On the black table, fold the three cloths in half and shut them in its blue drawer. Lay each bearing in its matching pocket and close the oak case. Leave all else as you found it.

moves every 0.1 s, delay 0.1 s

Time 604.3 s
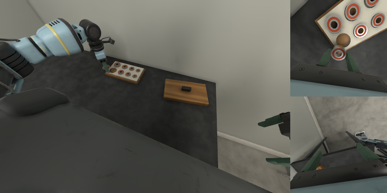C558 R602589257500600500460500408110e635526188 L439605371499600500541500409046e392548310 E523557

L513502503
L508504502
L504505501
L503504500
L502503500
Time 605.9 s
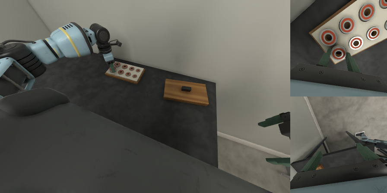C558 R602589257500600500460500408110e635526188 L447610372500600500541500409046e398551313 E523557

L500503500
hold
L500500500
L500500500
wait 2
L500500500500500500510
L500500500500500500506
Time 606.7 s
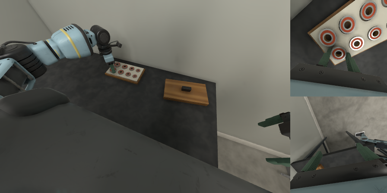C558 R602589257500600500460500408110e635526188 L447611372500600500541500409046e398552313 E523557

hold
hold
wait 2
L500495500
L501490500
L501488500e500491502
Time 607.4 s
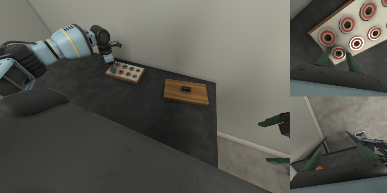C558 R602589257500600500460500408110e635526188 L447610372500600500541500409052e398551313 E523557

L502489500e500492501
L503491500500502500500
L505494499500504500497
L507496500500507500500
L510496500500509500500
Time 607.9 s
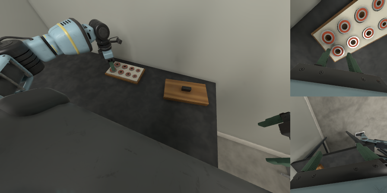C558 R602589257500600500460500408110e635526188 L448605372500600500539500408049e398549314 E523557

L512496500500512500500
L513496500500514500500
L514497499500516500500
L515497499500517500500
L516497500500518500500
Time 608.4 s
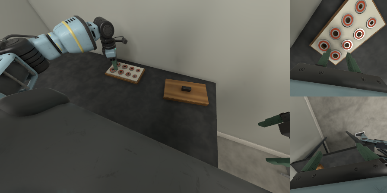C558 R602589257500600500460500408110e635526188 L455603372500600500516500401049e402548316 E523557

L517497500500518500497
L516498499500517500500
L515498499500516500500
L513498500500515500500
L512498500500514500500
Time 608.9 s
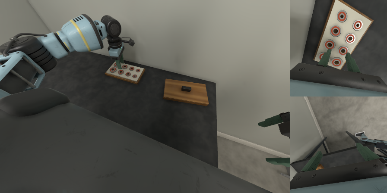C558 R602589257500600500460500408110e635526188 L463602372500600500483500401046e408548318 E523557

L509499500500511500500
L507499500500508500500
L504499500500504500500
hold
hold
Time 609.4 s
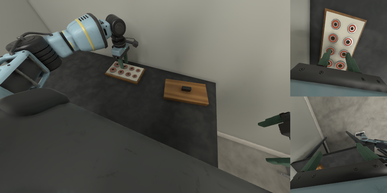C558 R602589257500600500460500408110e635526188 L468601372500600500465500406046e412548319 E523557

L508500497e503497501
L516500493500499500497e506496502
L522500490
L525500488500499500500
L528500487
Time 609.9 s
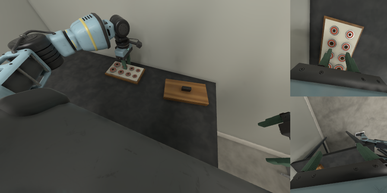C558 R602589257500600500460500408110e635526188 L474601369500600500466500406043e414547320 E523557

L531500486500498500500
L533500485
L535500484500498500500
L537501483500498500500
L538500482500498500500e527500503
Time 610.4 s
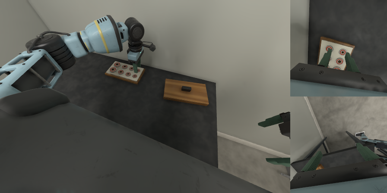C558 R602589257500600500460500408110e635526188 L491601361500600500469500405043e425549322 E523557

L540500481500498499500e530499503
L541500482500498499497e530499501
L541500482500498500500
L541499482500498500500
L541500481500498500500
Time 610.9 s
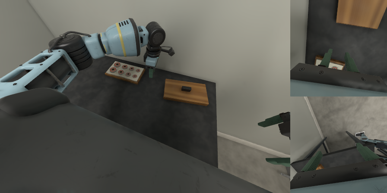C558 R602589257500600500460500408110e635526188 L513601351500600500473500404040e441549323 E523557

L540500481500498500500
L539500482
L538500483500498499500
L536500484e533497491
L535500484500498500500e533495489
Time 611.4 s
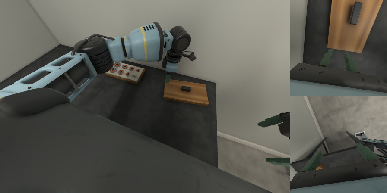C558 R602589257500600500460500408110e635526188 L534601341500600500476500403040e461550319 E523557

L532499485
L530500486500499500500
L527500488
L524500489500499499497
L520500491
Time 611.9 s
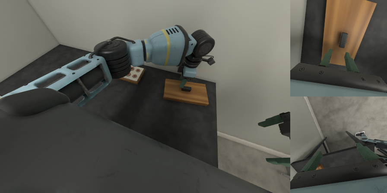C558 R602589257500600500460500408110e635526188 L552601333500600500478500402040e478548312 E523557

L515500493500499500500
L509500496
hold
hold
hold
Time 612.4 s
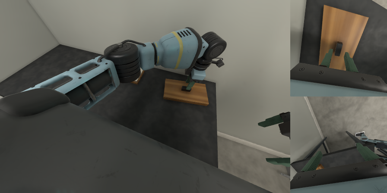C558 R602589257500600500460500408110e635526188 L558601330500600500480500402037e485548308 E523557

hold
hold
L500504500
L500509500500500500497
L500512500
L501514500
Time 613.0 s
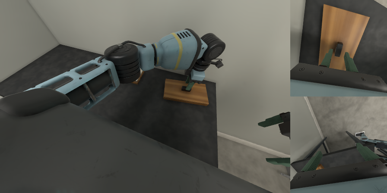C558 R602589257500600500460500408110e635526188 L558603330500600500480500402037e485549308 E523557

L501514500
L501513500
L500510500
L500507500
L500503500500500500497
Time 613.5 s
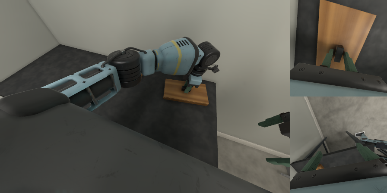C558 R602589257500600500460500408110e635526188 L559610330500600500480500402034e485553306 E523557

hold
L501500500500500500492
hold
L500500500500500500492
hold
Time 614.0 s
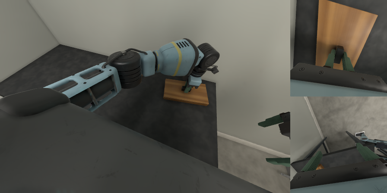C558 R602589257500600500460500408110e635526188 L559610330500600500480500402023e486553306 E523557

L500499500500500500492
hold
L500499500500500500492
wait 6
L499496500
L498492500
L498490501
L498489501
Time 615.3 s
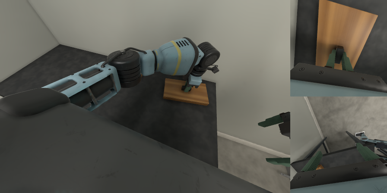C558 R602589257500600500460500408110e635526188 L558609330500600500480500402020e485552307 E523557

L498487501e497492503
L497487501e496491504
L496490502e496493504
L496492502
L493493503
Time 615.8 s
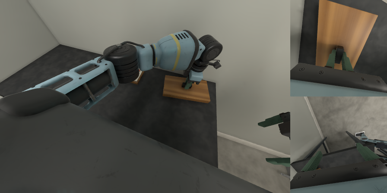C558 R602589257500600500460500408110e635526188 L557603331500600500480500402020e483549309 E523557

L489494505
L483495508
L478495510500501500500
L474495512500502500500
L471496513500502500500
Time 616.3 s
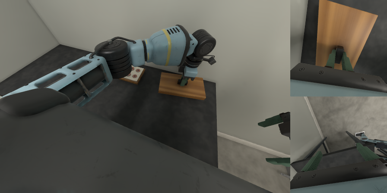C558 R602589257500600500460500408110e635526188 L550600334500600500479500402020e475548313 E523557

L469496514500502500500
L468497514500502500500e470496512
L468498514499502500500
L469498514
L470498514500502500500
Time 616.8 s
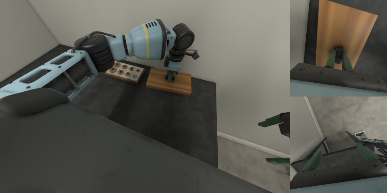C558 R602589257500600500460500408110e635526188 L533598342500600500475500403020e459548320 E523557

L469499514
L467500515500502501500
L465500516500502501500
L463499517
L461499518500502500500e468497501
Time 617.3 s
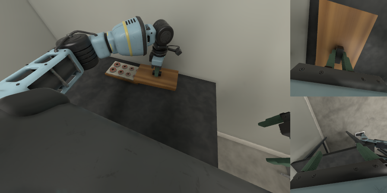C558 R602588257500600500460500408110e635526188 L515598350500600500472500404020e444549323 E523557

L461499518e469495500
L461499518500502500500
L461500517
L462500517500502500500
L464500516
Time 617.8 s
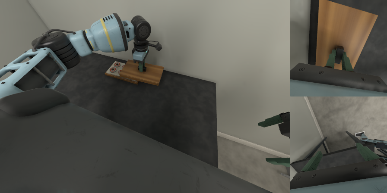C558 R602589257500600500460500408110e635526188 L494598360500600500469500405020e427548322 E523557

L466499516501501500500
L469499514501502501500
L471500513
L475500511500501500500e487496497
L479500509
